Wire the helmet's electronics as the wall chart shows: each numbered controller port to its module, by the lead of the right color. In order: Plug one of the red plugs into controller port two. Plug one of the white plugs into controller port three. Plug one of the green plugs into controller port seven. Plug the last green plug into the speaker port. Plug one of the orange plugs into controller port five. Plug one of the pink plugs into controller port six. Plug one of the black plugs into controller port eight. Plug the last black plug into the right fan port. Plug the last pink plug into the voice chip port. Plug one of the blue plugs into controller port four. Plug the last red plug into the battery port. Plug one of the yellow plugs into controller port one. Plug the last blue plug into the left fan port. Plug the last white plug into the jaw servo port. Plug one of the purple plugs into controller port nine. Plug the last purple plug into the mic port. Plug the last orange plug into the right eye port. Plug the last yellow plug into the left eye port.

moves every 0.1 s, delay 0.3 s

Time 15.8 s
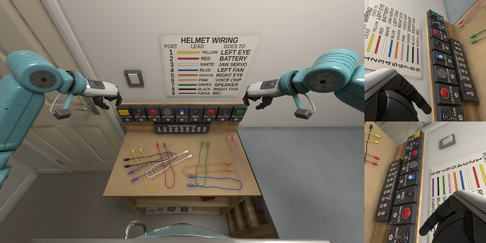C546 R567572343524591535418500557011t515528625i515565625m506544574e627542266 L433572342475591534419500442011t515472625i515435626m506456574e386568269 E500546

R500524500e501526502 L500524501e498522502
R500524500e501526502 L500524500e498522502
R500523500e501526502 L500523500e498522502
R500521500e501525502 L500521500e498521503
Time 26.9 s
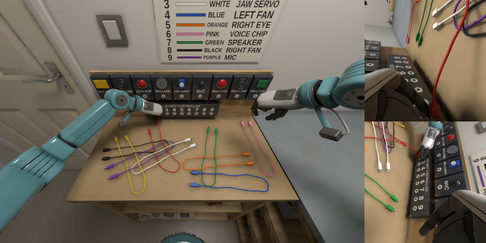C546 R568569326524591535418500557011t515528625i515565625m506544574e630547255 L470604365499580560400500499000t518463625i516442626m506464572e408575280 E500546

L497502501501502500500
L497500500501504500500
L500499497500500500500
L504499494500495500500
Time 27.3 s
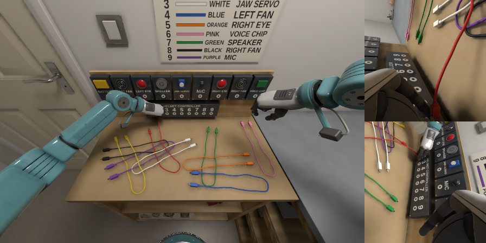C546 R567569326524591535418500557011t515528625i515565625m506544574e630547255 L470605365499580561400500499000t518463625i516442626m506464572e408575279 E500546

L504500495500495500500
L502499498
hold
hold
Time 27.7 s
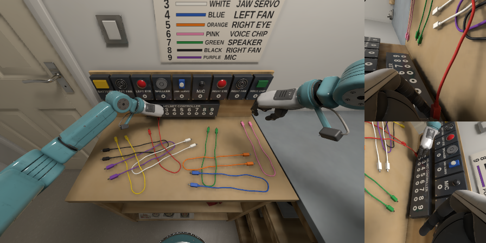C546 R567569326524591535418500557011t515528625i515565625m506544574e630547255 L470605363497579561400500496000t517463625i516442626m506464572e407576278 E500546

hold
hold
L500496490
L498493479
L486494466502502500500
